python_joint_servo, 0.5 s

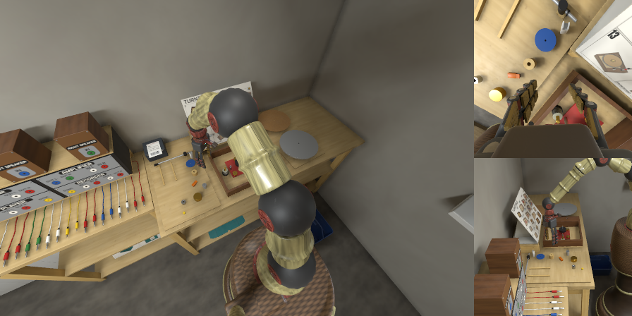R joints -8 23 30 81 0 45 -34, 643 90 107, -1 -1 -100, 67 -74 0, 72. Torso joints 277. Base. Camera 46 163 899, 54 -24 -80, -41 -91 0
arm.servo_j([-0.147, 0.409, 0.529, 1.421, -0.006, 0.784, -0.585])
arm.gripper.move(0.072)
torso.move(0.277)
base.move(0.000, 0.000, 0.000)

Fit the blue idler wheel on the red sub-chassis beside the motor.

arm.servo_j([-0.259, 0.604, 0.446, 1.204, 0.004, 0.885, -0.471])
